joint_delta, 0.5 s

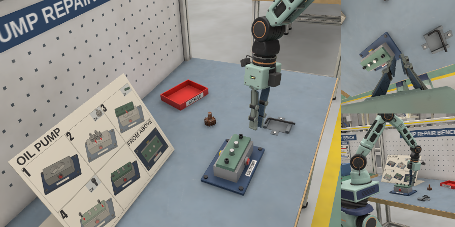R joints 46 30 21 115 0 42 -9, 413 -153 100, 0 21 -98, -31 -93 -20, 18. Torso joints 359. Base. Camera 194 620 702, 47 -68 -57, -86 -50 -11

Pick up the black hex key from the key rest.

R485532393447598558769500
